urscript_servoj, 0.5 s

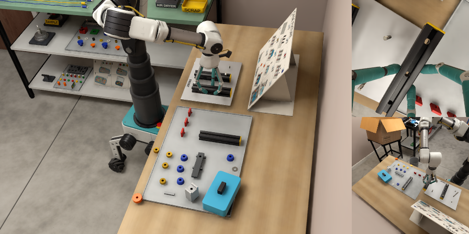R joints -47 136 34 103 -65 62 -59, 500 -235 108, 0 -1 -100, 14 -99 1, 34, tips 0 -25 200, 19 13 200, -19 13 199. Torso joints 356. Base. Camera 1020 -1484 1375, -34 60 -72, 91 40 -9
servoj([-0.8142, 2.3778, 0.5903, 1.7983, -1.1401, 1.0844, -1.0345])
rq_move(205)
set_thumb([0.000, -0.025, 0.200])
set_index([0.019, 0.013, 0.200])
set_middle([-0.019, 0.013, 0.199])
set_torso([0.356])
set_base([0.000, 0.000, 0.0000])

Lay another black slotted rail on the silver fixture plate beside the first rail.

servoj([-0.7916, 2.4545, 0.6124, 1.9418, -1.1422, 1.0212, -0.8518])
rq_move(227)
set_thumb([0.000, -0.006, 0.195])
set_index([0.013, 0.000, 0.197])
set_middle([-0.013, 0.000, 0.196])
